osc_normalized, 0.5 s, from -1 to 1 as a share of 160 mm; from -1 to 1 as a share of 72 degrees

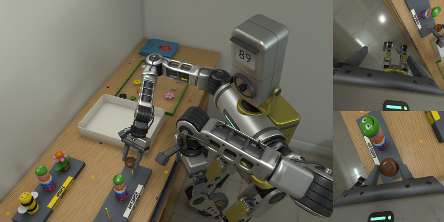R 472 -112 132, 39 31 -87, 62 -78 0, 52. L 358 186 400, 0 0 -100, 0 -100 0, 110. Base. Camera 563 589 1069, -24 -69 -69, -95 33 1

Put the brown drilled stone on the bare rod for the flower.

[0.001, 0.001, -0.325, 0.000, 0.000, 0.000, 0.21, 0.000, 0.000, 0.000, 0.000, 0.000, 0.000, -1.00, 0.000, 0.000, 0.000]
